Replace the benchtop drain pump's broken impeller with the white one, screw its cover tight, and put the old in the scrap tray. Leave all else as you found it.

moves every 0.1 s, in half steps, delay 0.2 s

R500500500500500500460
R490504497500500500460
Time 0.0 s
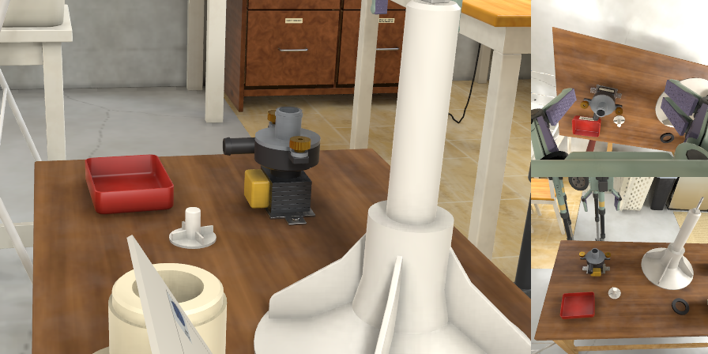C521 R546554523500600500544500410120e627519493

R476510490500500500460
R451518479500500500460
R429528469500500500460
R413538464500500500460
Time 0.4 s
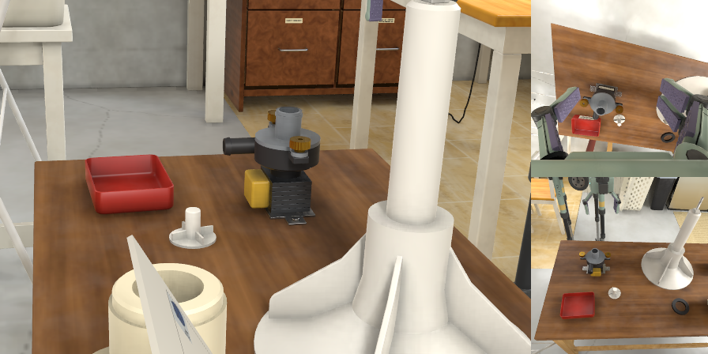C521 R542556521500600500544500410107e625519492

R407546458500500500460e426514496
R408552460498500501460
R416556464498500501463
R440550474
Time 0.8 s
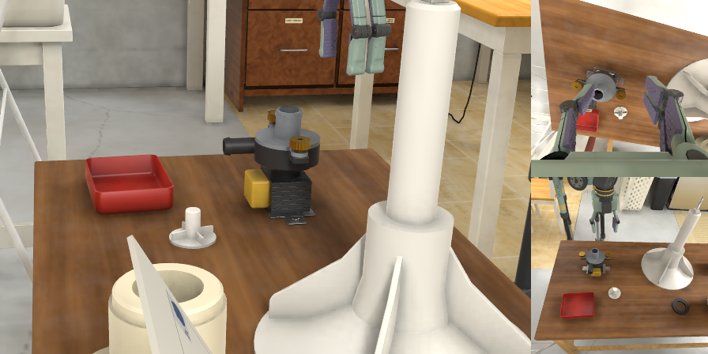C521 R524564513501600501544500410071e611522491

R464542484
R485528493
hold
hold
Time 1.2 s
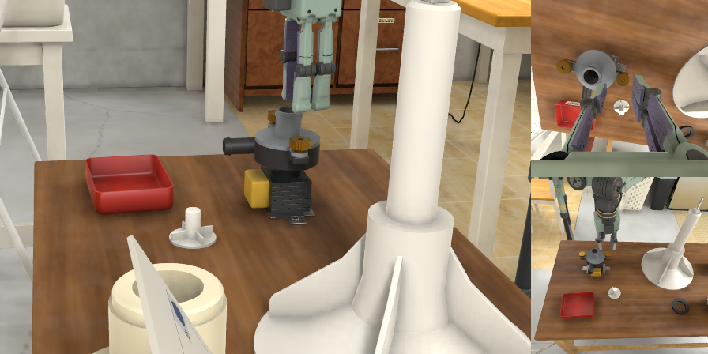C521 R513574509501600501544500410038e600527490

hold
R504514495
R507528490
R509538491
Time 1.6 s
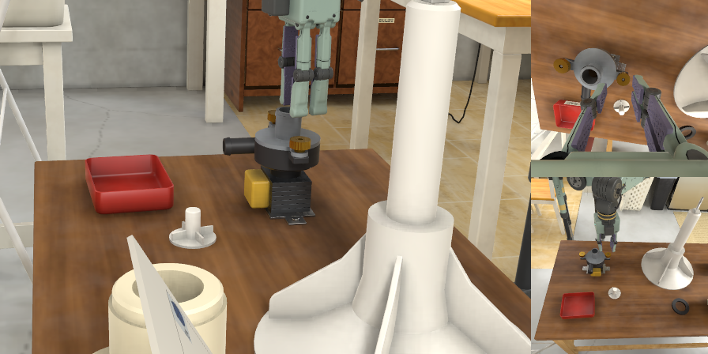C521 R513575509500600500544500410038e600528490

R503538498
R500536500
R500530500498500501477
R500520500
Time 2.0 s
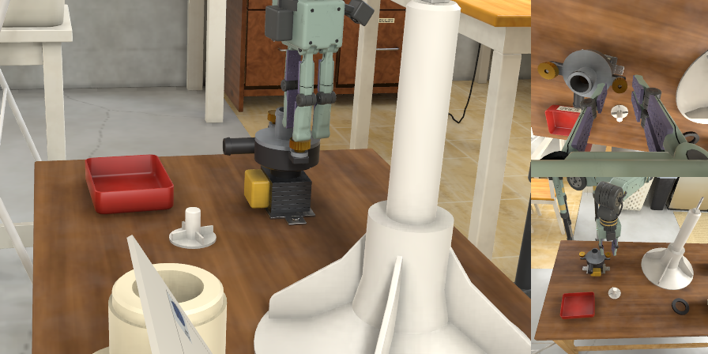C521 R514583507500600500544500410038e602531489

R500510500
hold
hold
hold
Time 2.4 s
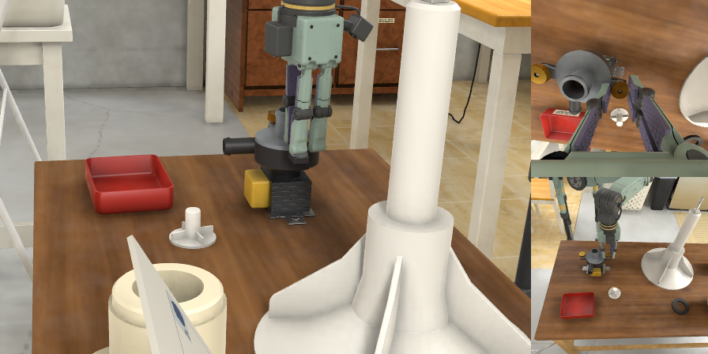C521 R514586507500600500544500410025e602533488

hold
hold
R500500500500450500500
R500500500500400500500
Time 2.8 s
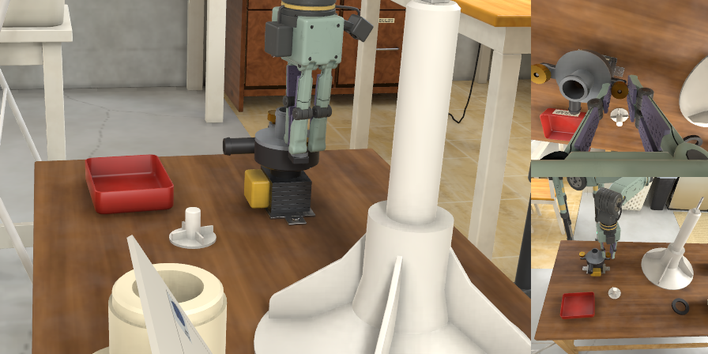C521 R514586507500600500544500410024e602533488

R500500500500378500500
R500500500500378500500
R500500500500376500500e504492502
R500500500500376500500
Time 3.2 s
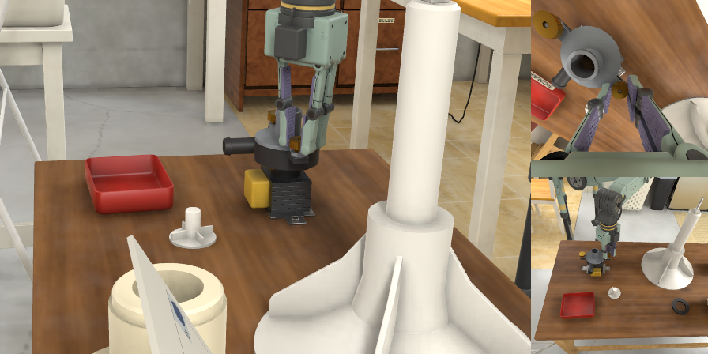C521 R514586507500600500591500458024e602529489

R500500500500378500500e500508497
R500500500500376500500
R500500500500376500500e502500499
R500500500500378500500e503504498
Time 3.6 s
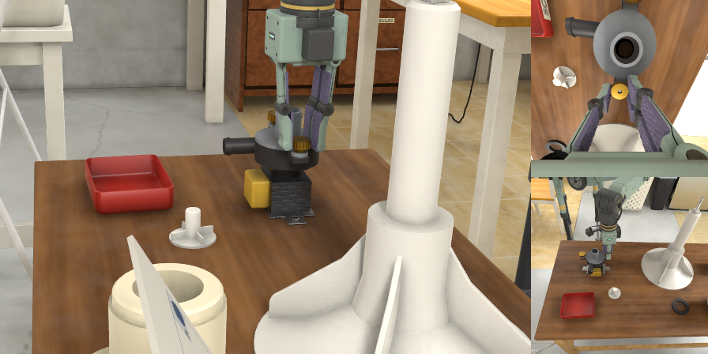C521 R514586507500600500589500546024e603528490

R500500500500376500500
R501500502498378501500e502502499
R500500500498374501500
R500500500500378500500e500506497
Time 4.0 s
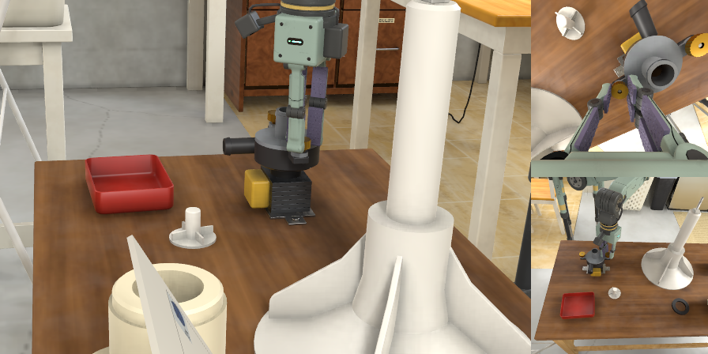C521 R514586507500600500521500598024e603527490

R500500500500378500500e500508497
R500500500500378500500
R500500500500376500500e500502500
R500500500500378500500
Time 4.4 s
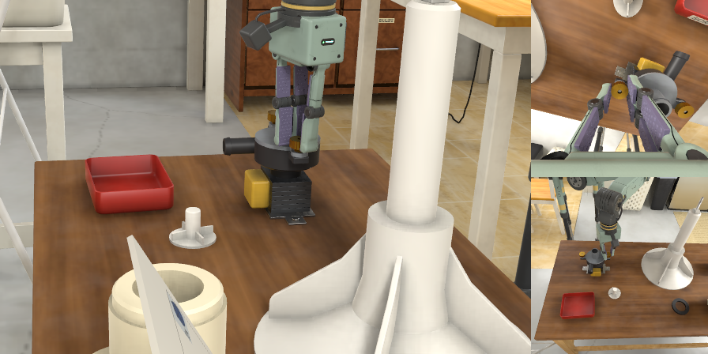C521 R514586507500600500436500577024e603528489

R500500500500378500500e500508497
R500500500500374500500e499506498
R500500500500374500500
R500500500500384500500e500498500
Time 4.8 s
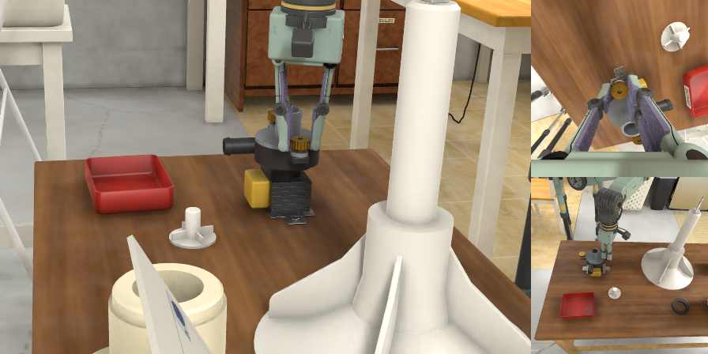C521 R514586507500600500400500499024e603527490

R500500500500426500500e498514494
R500500500500470500500
hold
hold
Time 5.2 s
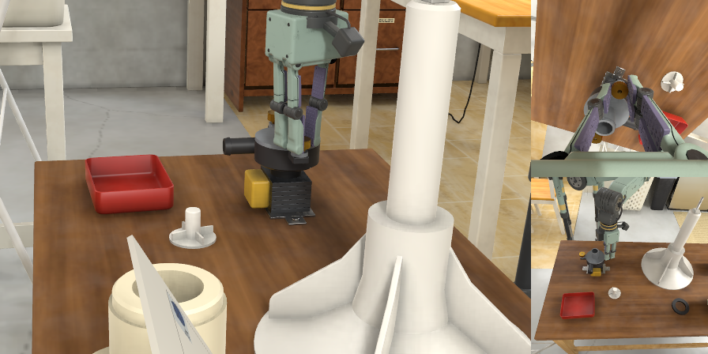C521 R514586507500600500422500437024e603528489

R500500500500500500510
R500500500500500500508
hold
hold
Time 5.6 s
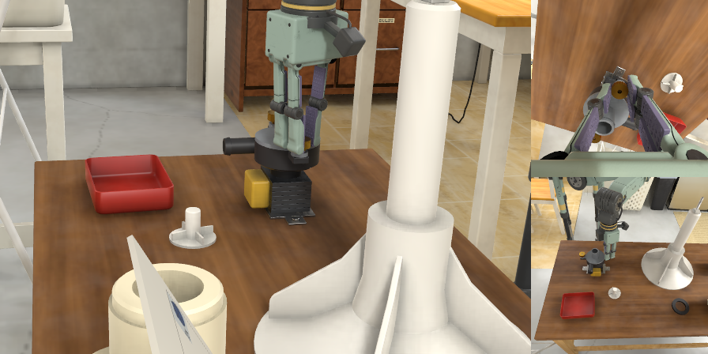C521 R514586507500600500423500437025e603528489

R500500500500510500500
R500500500500550500500
R498500501500594500500
R498500501500618500500
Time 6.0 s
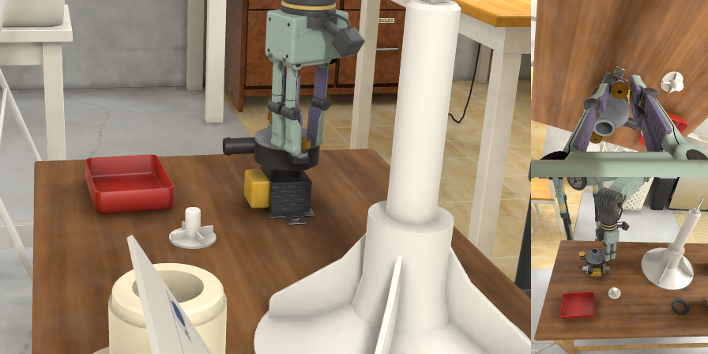C521 R514586507500600500418500442032e603529489

R500500500500622500500
R502500499500622500500e497532492
R500500500500626500500
R500500500500622500500
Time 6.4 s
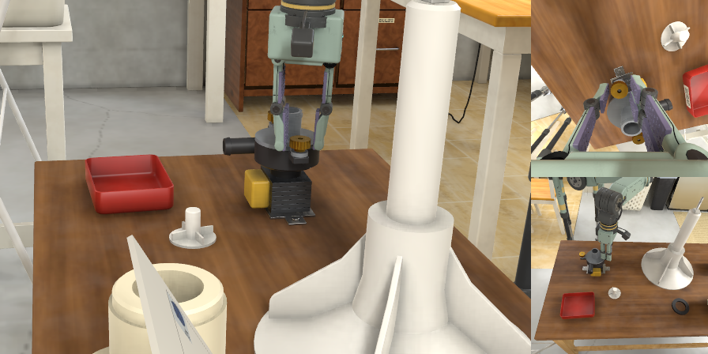C521 R514586507500600500403500522032e602534488

R500500500498624501500
R500500500500622500500
R500500500500622500500e500498500
R500500500500622500500
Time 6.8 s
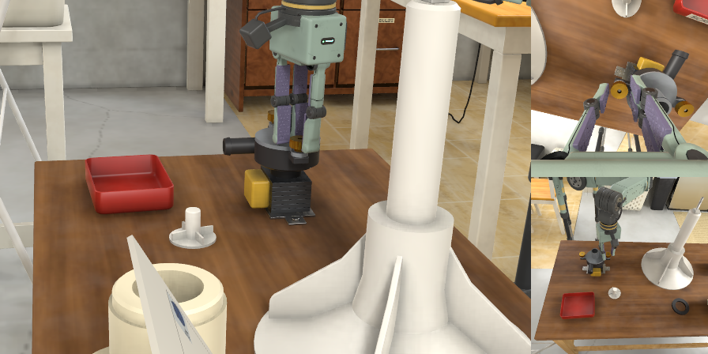C521 R514586507500600500457500590032e601539486

R500500500500622500500
R500502500500626500500e500502500
R500500500500622500500e504486502
R500498500500624500500
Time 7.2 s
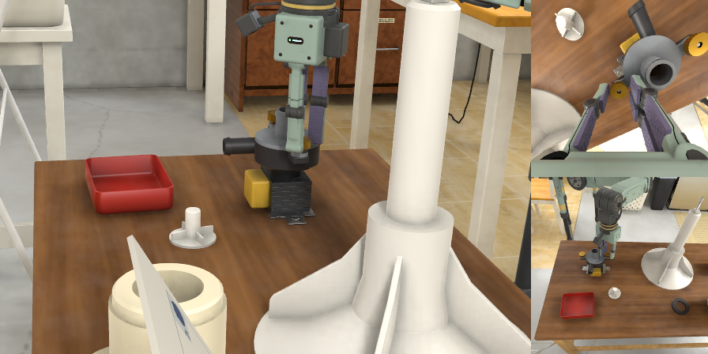C521 R514586507500600500543500590032e601541486

R500500500500624500500
R500502500500624500500e503496500
R500500500500624500500
R500498500500624500500e500502500
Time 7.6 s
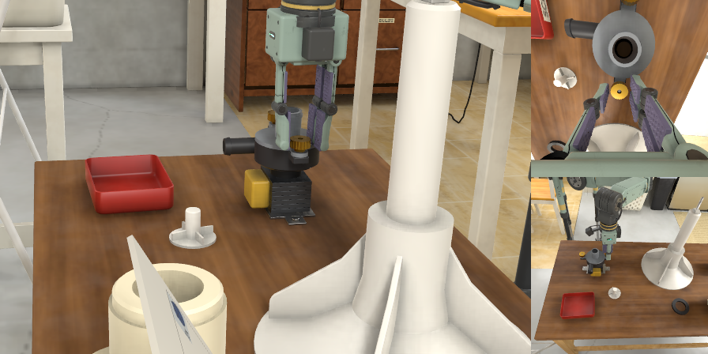C521 R514586507500600500597500523032e601541486

R500500500500624500500e497506500
R500500500500624500500e504486502
R500500500500616500483
R500500500500574500500
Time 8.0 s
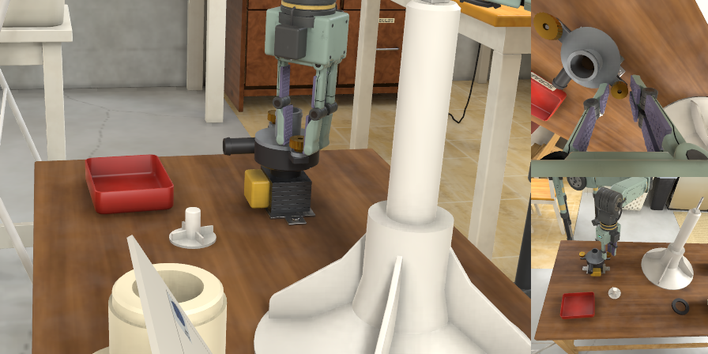C521 R514586507500600500578500438032e601541486

R500502500500530500500
R500500500
hold
hold
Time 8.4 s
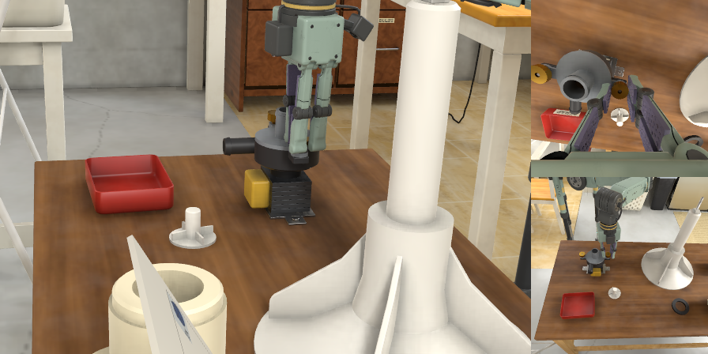C521 R514586507500600500544500410025e601540486

hold
hold
R500500500500492500500
R500500500500450500500
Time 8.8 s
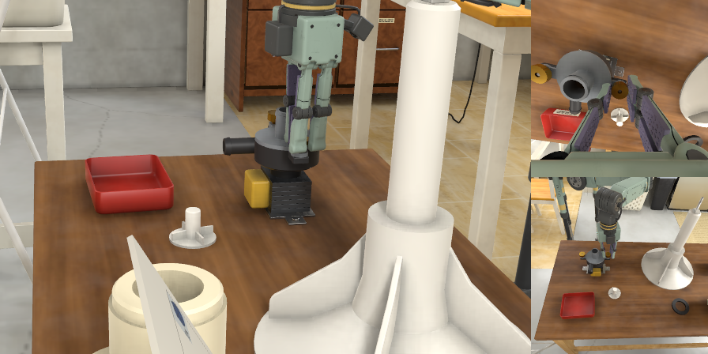C521 R514586507500600500544500410024e601540486

R500500500500404500500
R500500500500382500500
R500500500500376500500
R500500500500378500500
